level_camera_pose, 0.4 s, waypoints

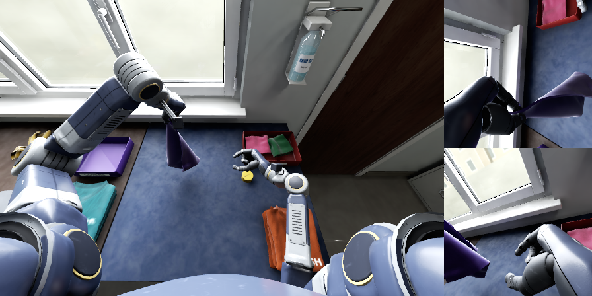R 56 548 326, -88 47 11, 9 -7 99, 19, tips 15 23 124, 15 71 126, 6 43 74, -10 40 66, -21 39 60. L -184 386 389, -49 87 10, -59 -24 -77, 0, tips 15 -43 124, 17 -53 126, 6 -45 63, -10 -43 56, -22 -42 51. Base. Head 0 54. Camera 754, 0 81 58, 100 0 0
R514637331412547511509493599019t500500500i500500500m500500500r500500500l500500500 L454597347451587510441476423000t500500500i500500500m500500500r500500500l500500500 B500500500 E500500

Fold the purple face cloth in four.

R513637332412544516514494599020t500499500m500500499r500500499 L454597347451587498459475412000t507459473i511545469 B501500500
